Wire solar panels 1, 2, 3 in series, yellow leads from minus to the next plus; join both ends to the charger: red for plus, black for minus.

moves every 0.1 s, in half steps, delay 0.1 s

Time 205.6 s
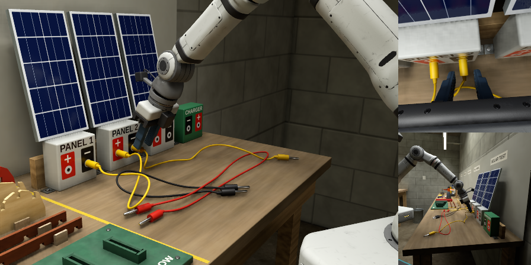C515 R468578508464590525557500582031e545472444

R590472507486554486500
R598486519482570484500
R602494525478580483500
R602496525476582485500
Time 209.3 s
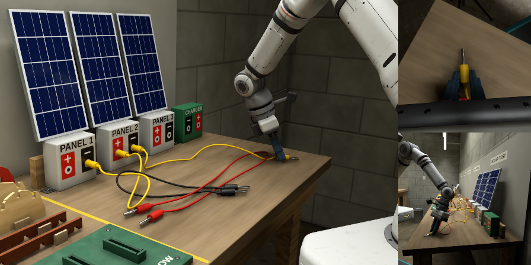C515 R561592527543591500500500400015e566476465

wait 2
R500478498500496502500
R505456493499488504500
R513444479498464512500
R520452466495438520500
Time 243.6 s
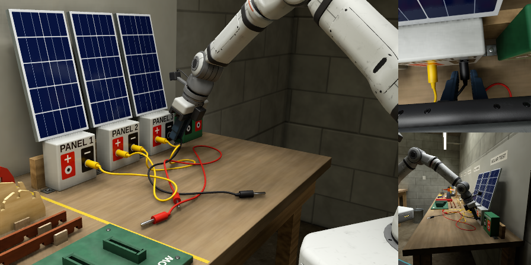C515 R487583541464590524555500583029e553481462

hold
hold
hold
R513480490
R525462477500496500500
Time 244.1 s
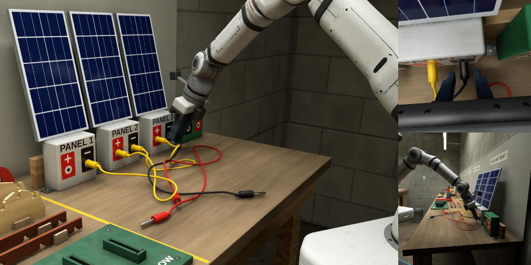C515 R487583541464590524555500583031e554480462

R529450449500476502500
R522458420498452500500
R511472399498430500500
R500482387500414500500
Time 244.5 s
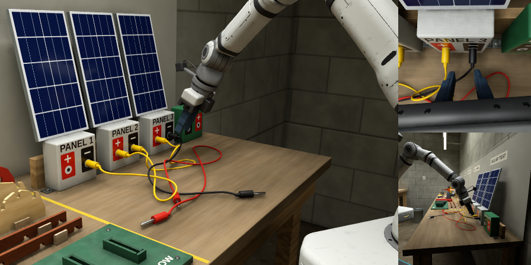C515 R492574529460590515536500593031e560470454

R493492382500408500500
R493494380498406500500
R495496378498404500500
R499500381498404500500
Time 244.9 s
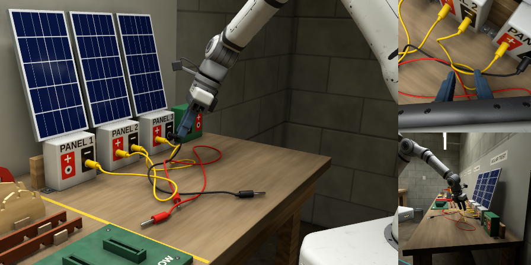C515 R491572508458590492481499598031e560467451

R499502381500406500500
R501506383500406500500
R503508383498406500500
R504510386498406500500
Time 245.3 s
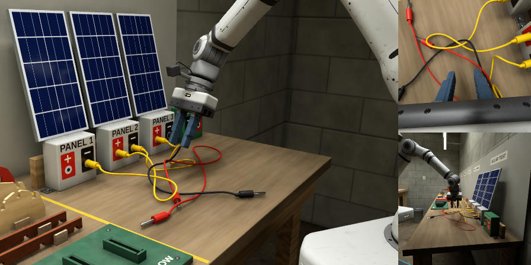C515 R490573481475591466419499558031e555466444

R504512390500408500500
R505516396500412500500
R504530422500434500500
R504540452498458500500
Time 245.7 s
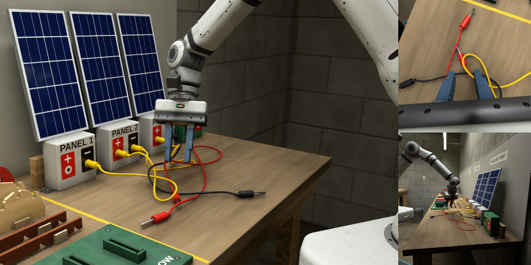C515 R491576459500591458400500498031e548466437

R503530480498480500500
R501512494500494500500
hold
hold
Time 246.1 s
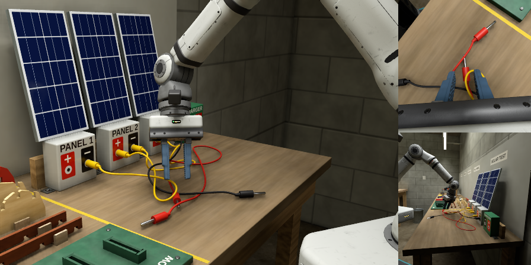C515 R491581455506590458401500485031e545468437

R517504506500498500494
R535512510500496500500
R537522509
R526528505500498500500
